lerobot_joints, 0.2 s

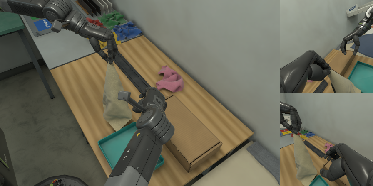R joints 141 45 -136 96 -18 31 173, 526 -126 275, -13 59 -80, 90 41 16, 34, tips 14 23 124, 21 71 125, 4 71 125, -13 72 122, -28 74 110. L joints 145 36 -120 98 121 -36 29, 510 43 349, 8 -35 -93, -84 49 -25, 0, tips 15 -44 124, 21 -51 126, 4 -47 124, -13 -47 122, -27 -49 109. Torso joints 258. Base. Camera 286 -503 841, 35 55 -76, 84 -54 0
{"right_j1.pos": 141.1, "right_j2.pos": 45.5, "right_j3.pos": -136.4, "right_j4.pos": 95.6, "right_j5.pos": -17.8, "right_j6.pos": 31.5, "right_j7.pos": 172.6, "right_grip.pos": 35, "right_thumb_x.pos": 14.5, "right_thumb_y.pos": 22.7, "right_thumb_z.pos": 124.0, "right_index_x.pos": 20.8, "right_index_y.pos": 71.4, "right_index_z.pos": 125.1, "right_middle_x.pos": 3.8, "right_middle_y.pos": 71.4, "right_middle_z.pos": 125.2, "right_ring_x.pos": -12.7, "right_ring_y.pos": 72.0, "right_ring_z.pos": 121.8, "right_little_x.pos": -28.0, "right_little_y.pos": 73.6, "right_little_z.pos": 109.6, "left_j1.pos": 144.9, "left_j2.pos": 35.8, "left_j3.pos": -119.9, "left_j4.pos": 98.3, "left_j5.pos": 121.1, "left_j6.pos": -36.1, "left_j7.pos": 28.6, "left_grip.pos": 0, "left_thumb_x.pos": 14.6, "left_thumb_y.pos": -43.7, "left_thumb_z.pos": 124.0, "left_index_x.pos": 21.4, "left_index_y.pos": -51.2, "left_index_z.pos": 125.9, "left_middle_x.pos": 3.8, "left_middle_y.pos": -46.7, "left_middle_z.pos": 124.3, "left_ring_x.pos": -12.6, "left_ring_y.pos": -47.0, "left_ring_z.pos": 121.8, "left_little_x.pos": -27.2, "left_little_y.pos": -48.6, "left_little_z.pos": 109.2, "t1.pos": 257.8, "forward.pos": 0.0, "left.pos": 0.0, "turn_left.pos": 0.0}

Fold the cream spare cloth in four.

{"right_j1.pos": 141.5, "right_j2.pos": 44.7, "right_j3.pos": -139.3, "right_j4.pos": 97.3, "right_j5.pos": -12.9, "right_j6.pos": 27.7, "right_j7.pos": 172.7, "right_grip.pos": 35, "right_thumb_x.pos": 14.6, "right_thumb_y.pos": 23.2, "right_thumb_z.pos": 124.1, "right_index_x.pos": 20.8, "right_index_y.pos": 70.6, "right_index_z.pos": 125.1, "right_middle_x.pos": 3.9, "right_middle_y.pos": 70.7, "right_middle_z.pos": 125.2, "right_ring_x.pos": -12.7, "right_ring_y.pos": 71.2, "right_ring_z.pos": 121.7, "right_little_x.pos": -28.0, "right_little_y.pos": 73.0, "right_little_z.pos": 109.6, "left_j1.pos": 148.9, "left_j2.pos": 35.0, "left_j3.pos": -122.4, "left_j4.pos": 99.0, "left_j5.pos": 116.1, "left_j6.pos": -35.4, "left_j7.pos": 32.9, "left_grip.pos": 0, "left_thumb_x.pos": 18.8, "left_thumb_y.pos": -74.3, "left_thumb_z.pos": 107.9, "left_index_x.pos": 18.8, "left_index_y.pos": -30.7, "left_index_z.pos": 116.4, "left_middle_x.pos": 4.7, "left_middle_y.pos": -40.5, "left_middle_z.pos": 120.6, "left_ring_x.pos": -12.6, "left_ring_y.pos": -47.0, "left_ring_z.pos": 121.8, "left_little_x.pos": -27.3, "left_little_y.pos": -48.6, "left_little_z.pos": 109.2, "t1.pos": 257.5, "forward.pos": 0.0, "left.pos": 0.0, "turn_left.pos": 0.0}
